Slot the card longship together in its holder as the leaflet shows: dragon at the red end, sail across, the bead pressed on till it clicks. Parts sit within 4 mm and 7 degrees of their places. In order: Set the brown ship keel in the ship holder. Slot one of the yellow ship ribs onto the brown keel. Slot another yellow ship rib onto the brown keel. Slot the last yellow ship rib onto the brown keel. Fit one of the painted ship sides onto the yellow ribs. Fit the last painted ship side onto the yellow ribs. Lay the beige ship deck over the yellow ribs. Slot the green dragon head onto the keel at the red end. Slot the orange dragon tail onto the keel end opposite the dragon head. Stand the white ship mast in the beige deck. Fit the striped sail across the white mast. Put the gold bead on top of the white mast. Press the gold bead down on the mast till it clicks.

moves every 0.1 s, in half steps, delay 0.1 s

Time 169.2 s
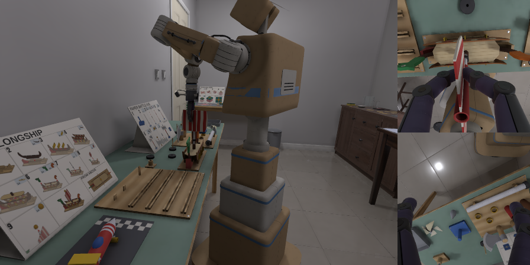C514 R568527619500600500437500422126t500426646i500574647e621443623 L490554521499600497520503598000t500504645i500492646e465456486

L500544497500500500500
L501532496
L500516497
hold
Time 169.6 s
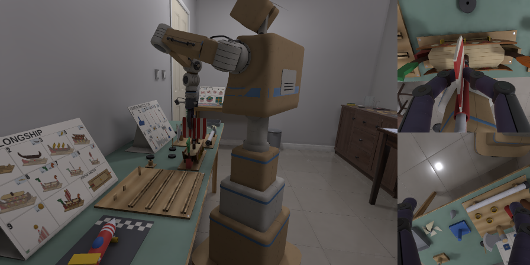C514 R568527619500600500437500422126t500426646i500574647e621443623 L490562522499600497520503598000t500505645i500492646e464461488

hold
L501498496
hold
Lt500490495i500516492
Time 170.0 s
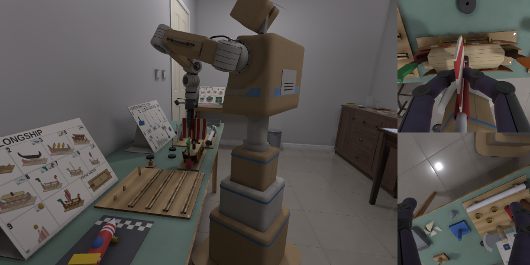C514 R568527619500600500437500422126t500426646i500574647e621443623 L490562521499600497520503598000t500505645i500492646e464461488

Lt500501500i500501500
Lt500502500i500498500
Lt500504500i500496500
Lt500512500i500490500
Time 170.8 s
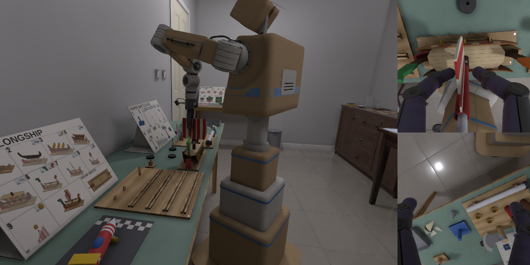C514 R568527619500600500437500422126t500426646i500574647e621443623 L490562521499600497520503598024t500520646i500480646e464461488

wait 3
L501484498
L501468498
L500454497
L500450497
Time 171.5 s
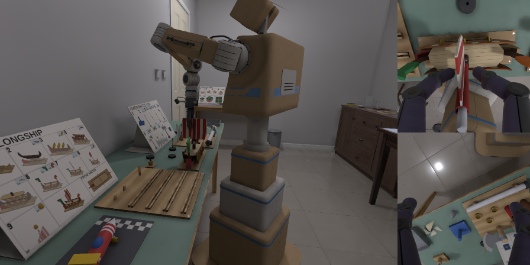C514 R568527619500600500437500422126t500426646i500574647e621443623 L490558522499600497520503598024t500520646i500480646e464457486

L501448498
L500446497
L492444491500498500500
L480446480501494498500
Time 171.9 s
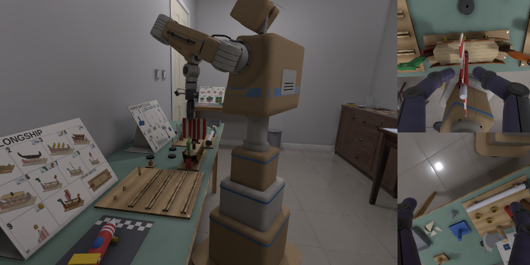C514 R568527619500600500437500422126t500426646i500574647e621443623 L490547521499600497519503598024t500520646i500480646e465450482

L456470462501490498500e484480442
L434500445500484500500
L422526438502480501500
L422542435502480501500
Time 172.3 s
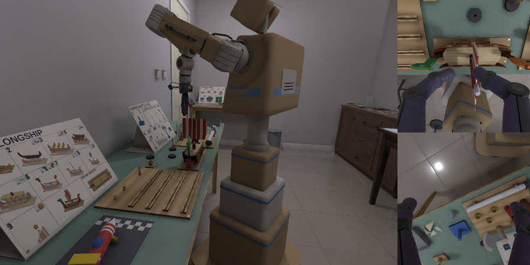C514 R568527618500600500437500422126t500426646i500574647e621443623 L479543514500600498511502599024t500520646i500480646e460450468

L422552435502480501500
L426556439502482501500
L435554447503484503500
L446548456503486503500e487548457
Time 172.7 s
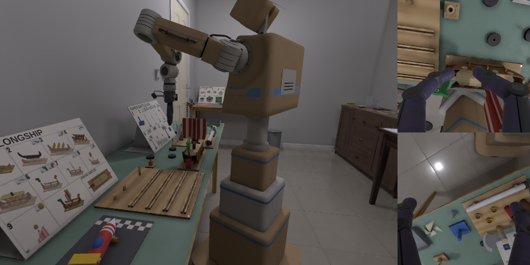C514 R568527618500600500437500422126t500426646i500574647e621443623 L463555501500600499497501600024t500520646i500480646e454459454

L461538466502490501500e491540468
L479522479499494502500e495524488
L492508491
hold
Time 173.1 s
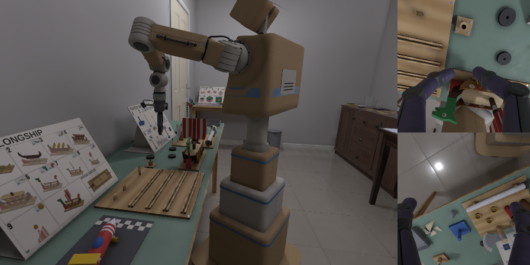C514 R568527618500600500437500422126t500426646i500574647e621444623 L455562495500600500490500600024t500520646i500480646e453465449

L501498498502500501500
hold
hold
hold
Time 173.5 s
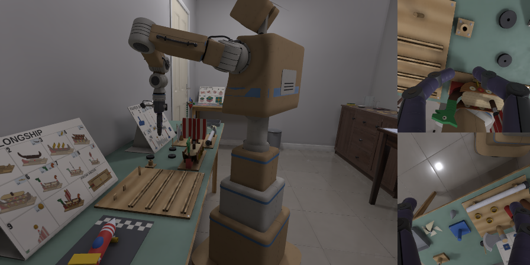C514 R568527618500600500437500422126t500426646i500574647e621444623 L455562495499600500490500600024t500520646i500480646e453465449

R501498498
L502496501
L503496503
hold
hold
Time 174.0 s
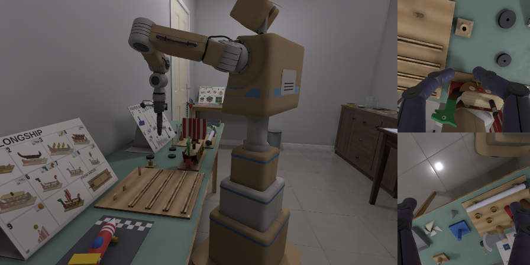C514 R568527618500600500437500422126t500426646i500574647e621444623 L455562496499600500490500600024t500520646i500480646e453465449

hold
B499501503
B497503513
B494506528
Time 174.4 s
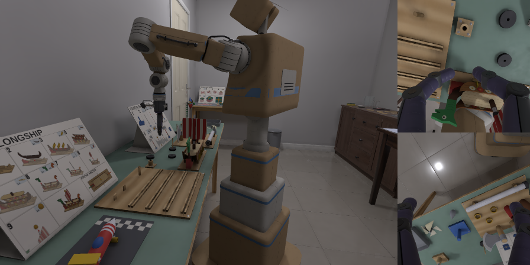C514 R566527618500600500438500421126t500426646i500574647e619444623 L455562494499600500489500599024t500520646i500480646e454465447

B491510544
B488513556
B486514565
B485515570
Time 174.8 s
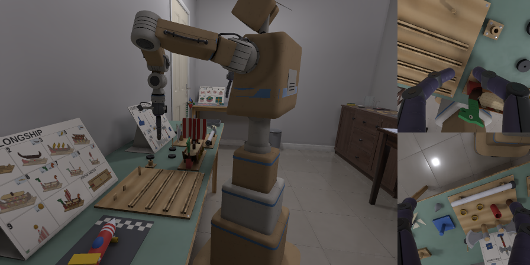C514 R549527608500600500451500413126t500426646i500574647e601443622 L458562469499600500474500596024t500520646i500480646e464465422

B484517575
B484517576
B485515570
B486514566
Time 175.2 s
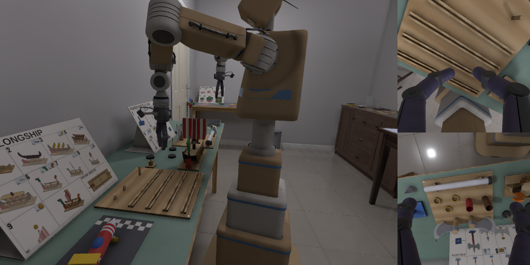C514 R529527592500600500471500404126t500426646i500574647e576444616 L469562436499600500454500589024t500520646i500480646e485465392

B488513556
B491510542
B494506527
B497503513
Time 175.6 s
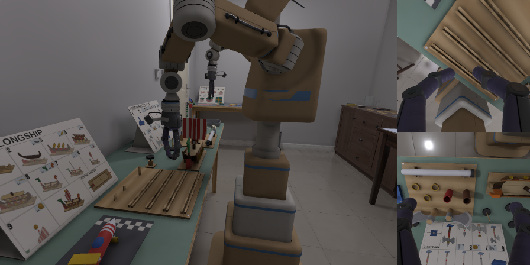C514 R518527579500600500483500401126t500426646i500574647e561443609 L480562417499600500443499582024t500520646i500480646e500465376

hold
hold
hold
hold
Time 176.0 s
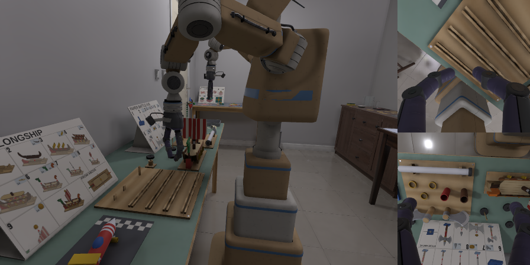C514 R517527579500600500484500401126t500426646i500574647e561444609 L480562417499600500442500582024t500520646i500480646e501465375

hold
hold
hold
L503500484t500506500i500494500
L503502466
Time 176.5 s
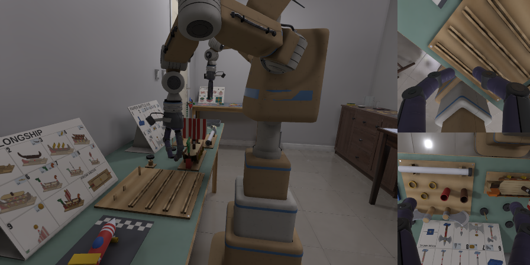C514 R518527579500600500484500401126t500426646i500574647e561444609 L480562417499600500442500582024t500520646i500480646e502465374

L507504437
L507506413e545522436
L507508397e555528431
L507510395
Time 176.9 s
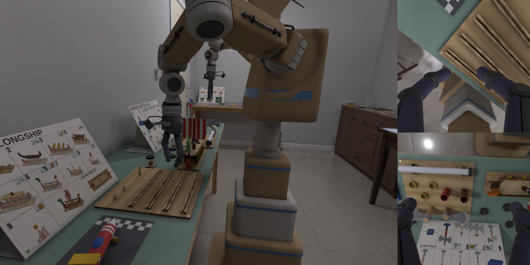C514 R518527579500600500484500401126t500426646i500574647e561444609 L480564402499600500442499582036t500526646i500474646e510469362

L508510396
L508510393498498499500
L508510393
L507512395
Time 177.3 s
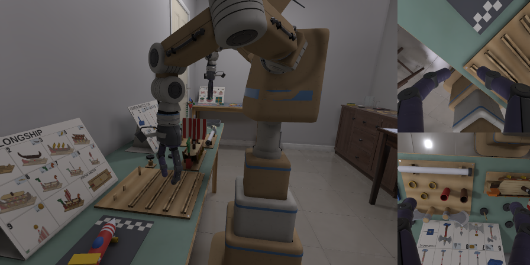C514 R518527579500600500484500401126t500426646i500574647e561444609 L481566380500600500441500581036t500526646i500474646e522473351

L508514396
L507516397
L508518396
L507520397
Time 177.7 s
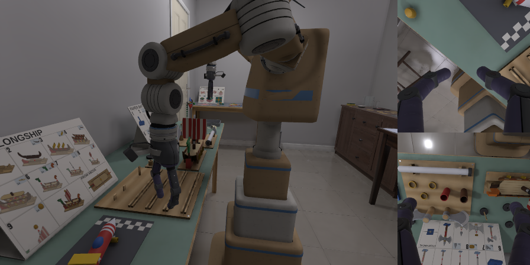C514 R518527579500600500484500401126t500426646i500574647e561444609 L482570358500600501441500581036t500526646i500474646e529477347

L507524397e501524498
L507530397
L506540410
L504548422
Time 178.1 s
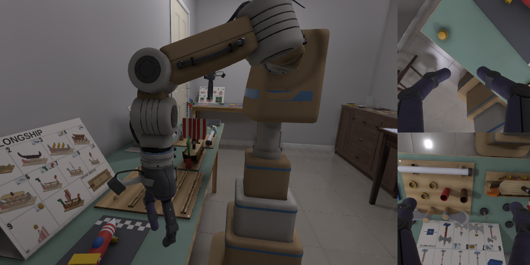C514 R518527579500600500484500401126t500426646i500574647e561444609 L482576336500600501441500581036t500526646i500474646e528481347

L504556450
L503558476
L502546494
L502530501
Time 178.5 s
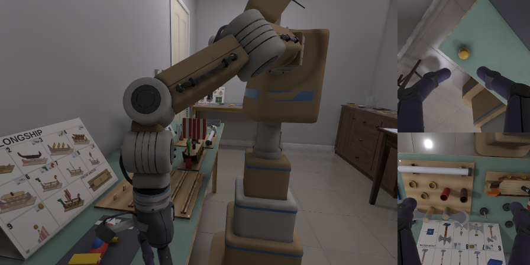C514 R517527579500600500484500401126t500426646i500574647e561444609 L483589326500600500441500581036t500526646i500474646e522488351

L502512504500498500500
hold
hold
hold
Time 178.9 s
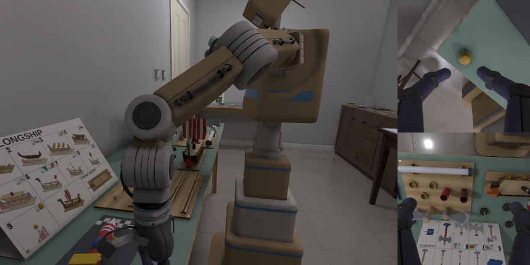C514 R517527579500600500484500401126t500426646i500574647e561444609 L483592326501600500441500581036t500526646i500474646e521490352

hold
L499508502
L496522499499500502500
L493538499
L494544500
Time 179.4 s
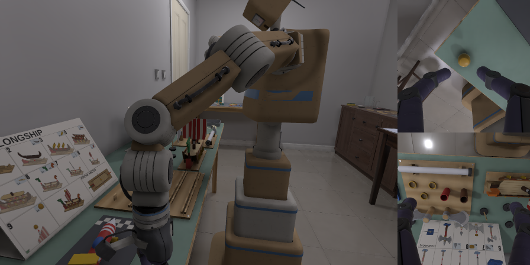C514 R517527579500600500484500401126t500426646i500574647e561444609 L482595326500600500441500581036t500526646i500474646e519494354

L499538502
L502524501
L504510501
hold
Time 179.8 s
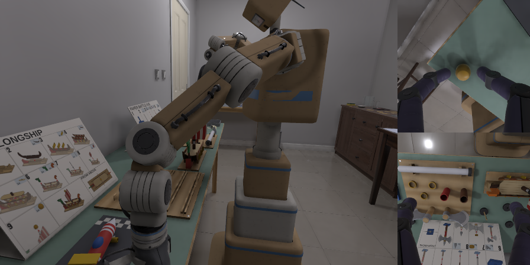C514 R517527579500600500484500401126t500426646i500574647e561444609 L481603326500600500441500581036t500526646i500474646e517500358

hold
L502494501t500495500i500504500
hold
L502496501i500504500
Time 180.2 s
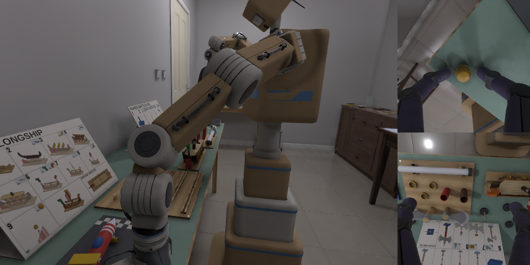C514 R517527579500600500484500401126t500426646i500574647e561444609 L481603326500600500441500581032t500524646i500475646e517500358

Lt500496500i500504500
Lt500496500i500504500
Lt500496500i500504500
Lt500496500i500504500
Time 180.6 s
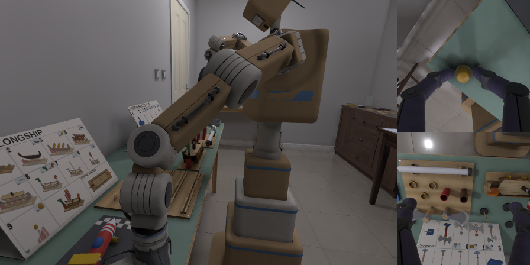C514 R517527579500600500484500401126t500426646i500574647e561444609 L481603326500600500441500581021t500518646i500481646e517500358

Lt500496500i500504500
Lt500499500i500502500
Lt500497498i500505498
hold
Lt500495499i500507498
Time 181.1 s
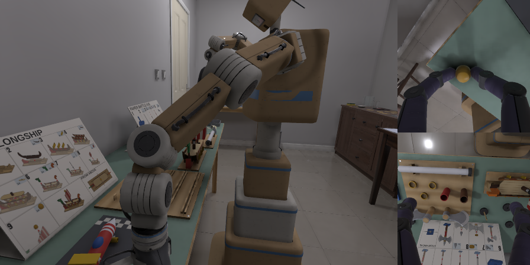C514 R517527579500600500484500401126t500426646i500574647e561444609 L481603326500600500441500581018t500517645i500482646e517500358

hold
hold
hold
L503482503i500507498
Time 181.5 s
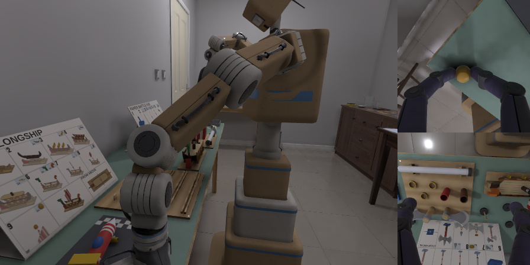C514 R517527579500600500484500401126t500426646i500574647e561444609 L481603326500600500441500581018t500516646i500482646e517500358

L503462503
L502434507
L502412513500502500500
L502406534
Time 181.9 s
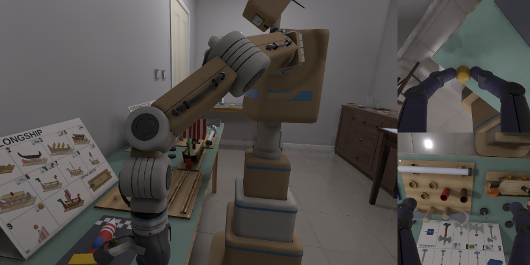C514 R517527579500600500484500401126t500426646i500574647e561444609 L481591327499600499441500581018t500516646i500482646e521489352

L501408554501502498500
L501420575501504498500
L501438588501504498500
L500456598500504500500
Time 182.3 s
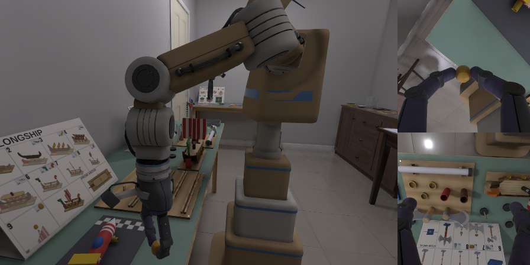C514 R518527579500600500484500401126t500426646i500574647e561444609 L481575341499600500443500582018t500516646i500482646e529481347

L499468605500504500500
L501478609501504498500
L499488611501506498500
L501496609
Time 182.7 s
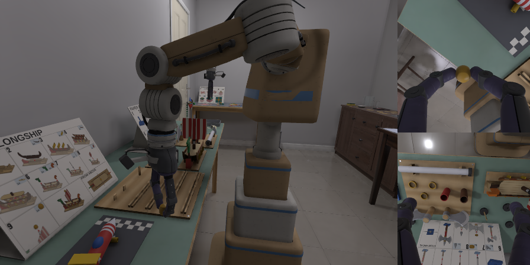C514 R517527579500600500484500401126t500426646i500574647e561444609 L481571363499600499446500584018t500516646i500482646e527479348

L501502609501504498500
L499508611503506500500e446494535
L501514606503506500500e442496542
L501522606
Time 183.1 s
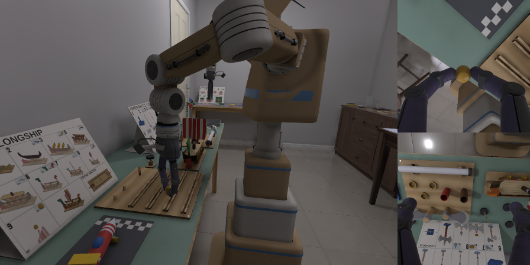C514 R517527579500600500484500401126t500426646i500574647e561443609 L481573385499600499449500586018t500516646i500482646e517478355

L500528603501504498500
L499532587502504501500
L501534569502504501500
L502530544
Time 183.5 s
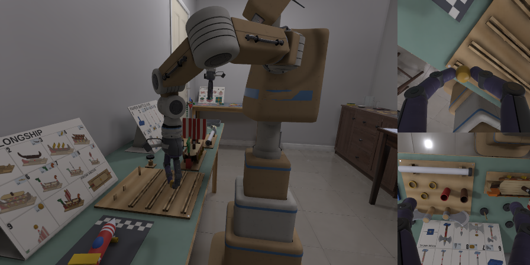C514 R517527579500600500484500401126t500426646i500574647e561444609 L481580404500600499451500587018t500516646i500482646e506482366

L502522523
L502510507
hold
L501498498
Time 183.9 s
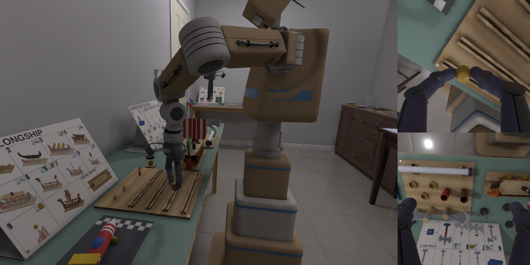C514 R518527579500600500484500401126t500426646i500574647e561444609 L481583407500600500452500588018t500516646i500482646e504484368

hold
B500500499
B500498490
B500493473
B500489456
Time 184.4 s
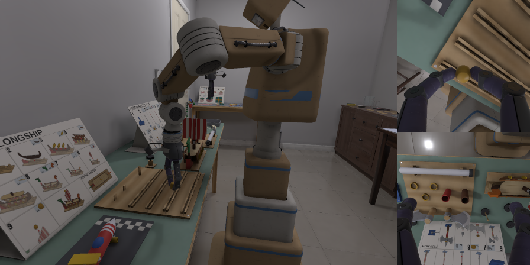C514 R521526581500600500480500402126t500426646i500574647e566444611 L479584411500600500455500589018t500516646i500482646e501484372

B501486443
B501484437
B500485440
B500487449
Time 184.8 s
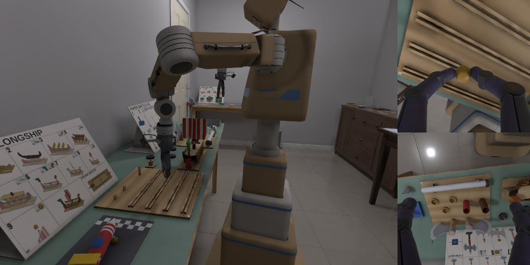C514 R540527597500600500464500407126t500426646i500574647e589444617 L469583436500600500471500596018t500516646i500482646e484484393

B500491466
B500496484
hold
hold
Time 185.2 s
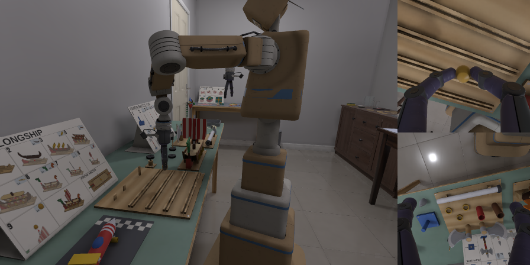C514 R548527601500600500458499409126t500426646i500574647e598443618 L467583445500600500477500597018t500516646i500482646e479484401

hold
hold
hold
L503480503t500492496i500511496
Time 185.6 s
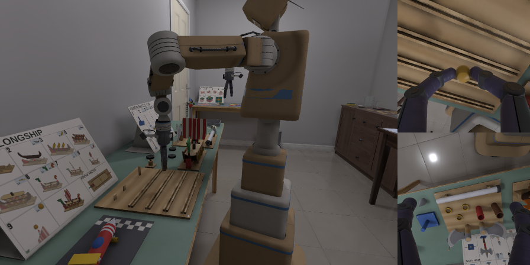C514 R548527601500600500458500409126t500426646i500574647e598444618 L467583445500600500477500597018t500516646i500482646e479484401

L503462505t500487494i500518493
L510438522500504500500t500486494i500519492
L516420540500506500500t500488495
L521416561500508500500e485446545
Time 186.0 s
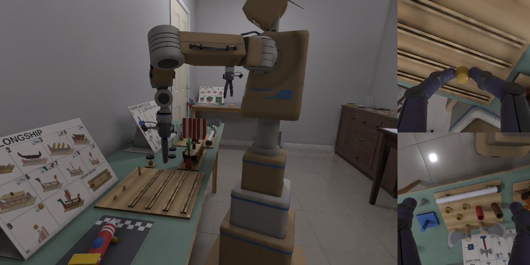C514 R548527601500600500458500409126t500426646i500574647e598444618 L469572449499600500479499598016t500515645i500483646e479478402

L527420576498512499500i500519492e482434569
L530432587498514499500e485432588
L532440591500512500500e491444590
L532444594500512500500e497452592
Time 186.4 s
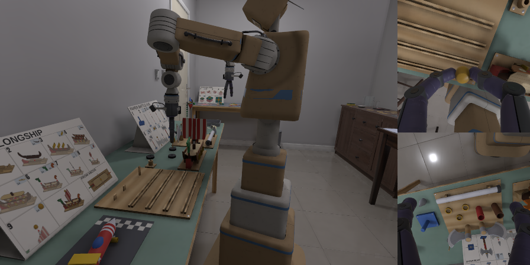C514 R548527601500600500458500409126t500426646i500574647e598443618 L475557467499600500487500599016t500515645i500483646e476465418

L534450595500514500500e506450597
L534454595501516498500e513456596
L535456597501514498500e518466595
L534460598500514500500
